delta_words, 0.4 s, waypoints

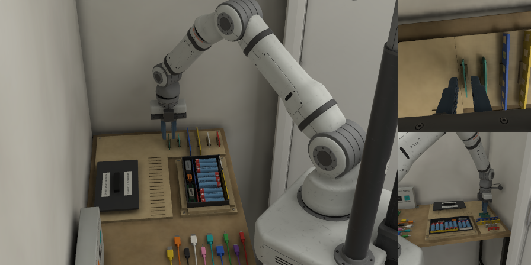R -94 1064 1541, 0 100 0, 100 0 9, 19. Base. Camera 1102, 0 56 83, 100 0 0

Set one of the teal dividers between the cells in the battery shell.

R down 10 tipaway 0 close 2 B500500500
